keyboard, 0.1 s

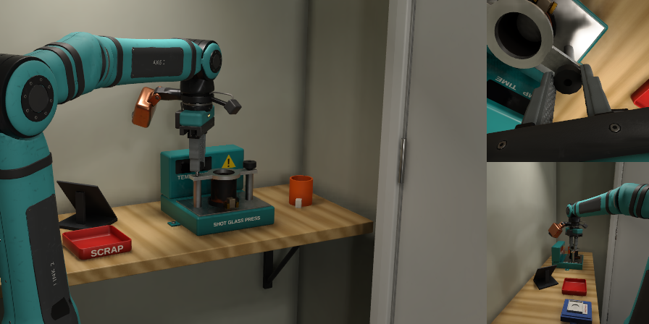R -91 431 1684, 0 100 1, -21 1 -98, 29. Camera 573, 0 25 97, 100 -2 0

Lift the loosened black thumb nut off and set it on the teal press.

> d1 r5 e4 x12
